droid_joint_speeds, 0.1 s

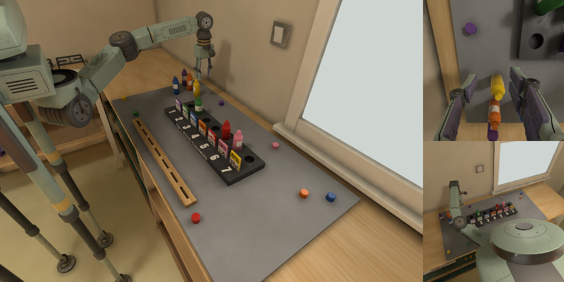R joints -46 106 87 59 78 101 76, 842 170 163, -1 0 -100, -100 0 1, 52. Torso joints 619. Base. Camera 286 -744 606, 43 64 -64, 84 -54 2

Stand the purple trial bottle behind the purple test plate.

[-0.02, 0.01, -0.01, 0.03, -0.01, 0.00, -0.01, 0.56, 0.000, 0.127, 0.111, 0.00]
